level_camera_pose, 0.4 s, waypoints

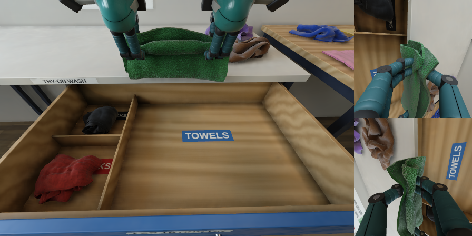R 84 126 348, -1 85 53, 3 53 -85, 6, tips 0 -19 146, 12 4 146, -12 6 146. L -95 126 348, -2 85 53, -2 -53 85, 8, tips 0 19 145, 12 -6 146, -12 -6 145. Base. Head 0 46. Camera 1043, 0 72 70, 100 0 0
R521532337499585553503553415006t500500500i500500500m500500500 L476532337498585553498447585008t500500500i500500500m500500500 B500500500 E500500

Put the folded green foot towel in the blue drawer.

R521571333499579561502561421000t500526488i500481490m500481491 L476571333498578562499438578000t500476488i500518491m500516493
